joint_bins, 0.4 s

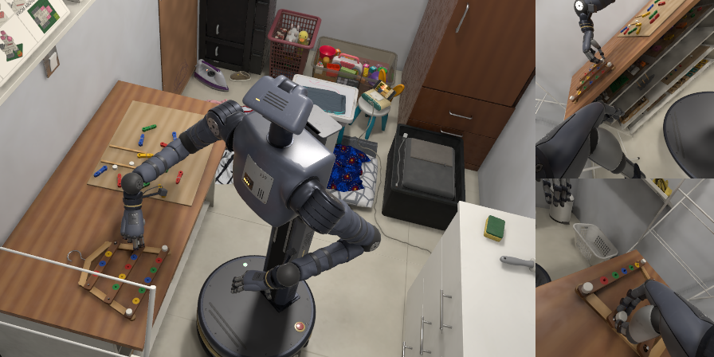R joints -4 38 -7 112 61 -70 -40, 411 -240 51, 0 1 -100, 54 84 0, 11, tips 15 33 124, 24 59 125, 6 61 125, -10 43 56, -22 42 51. L joints -45 10 -2 140 35 -71 -55, 199 137 35, 0 0 -100, -50 86 0, 96, tips 15 12 123, 21 -106 124, 4 -106 125, -13 -107 122, -28 -104 102. Torso joints 733. Base. Camera 870 747 1622, -49 -46 -74, -77 63 11

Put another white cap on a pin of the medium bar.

127 128 127 127 129 129 123 0 128 128 128 128 128 128 128 128 128 128 128 128 128 128 128 128 128 128 128 128 128 128 255 128 128 128 128 128 128 128 128 128 128 128 128 128 128 128 128 128 128 128
